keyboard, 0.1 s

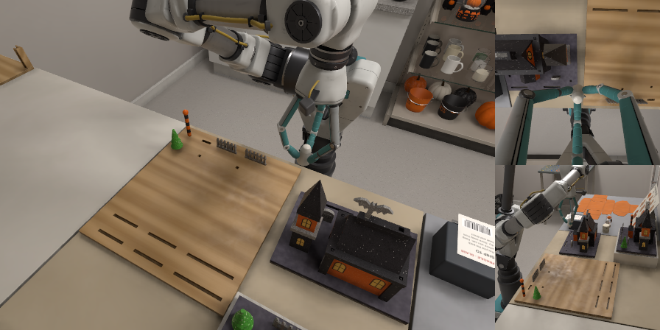R 125 425 425, -1 100 0, -55 -1 83, 20, tips 0 -16 199, 14 9 199, -14 8 199. Base. Camera 651, 1 74 68, 100 -1 0

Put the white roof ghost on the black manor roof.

> d14 r11 s15 x15
